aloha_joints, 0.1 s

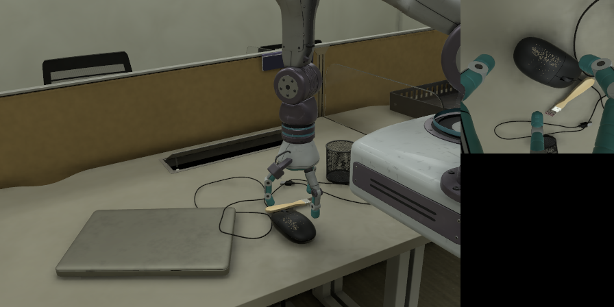R joints -26 52 127 1 25, 320 128 80, 0 0 -100, 100 1 0, 91, tips 0 -53 123, 45 26 123, -45 26 123. Torso joints 675. Camera -323 547 500, 85 -37 -38, -43 -90 -6
[-0.452, 0.907, 2.219, 0.013, 0.443, 0.77, 0.000, -0.053, 0.123, 0.045, 0.026, 0.123, -0.045, 0.026, 0.123, 0.675]

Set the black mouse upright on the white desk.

[-0.451, 1.005, 2.178, -0.047, 0.442, 0.77, 0.000, -0.053, 0.123, 0.046, 0.026, 0.123, -0.046, 0.026, 0.123, 0.675]
